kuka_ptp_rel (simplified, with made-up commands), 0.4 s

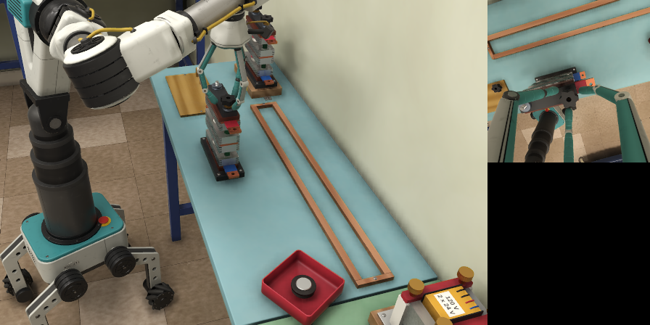R joints 63 113 -38 117 -70 100 -13, 300 -464 214, 0 1 -100, -91 -42 0, 46, tips 0 -29 199, 25 14 199, -26 15 200. Torso joints 250. Camera -305 -1292 828, 49 62 -61, 80 -60 4

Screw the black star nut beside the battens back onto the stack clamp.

PTP_REL {A1 0.27, A2 -0.33, A3 0.23, A4 -0.06, A5 -0.18, A6 0.53, A7 -51.13}
GRIP(45.8)
SET_torso({t1 -1.0})
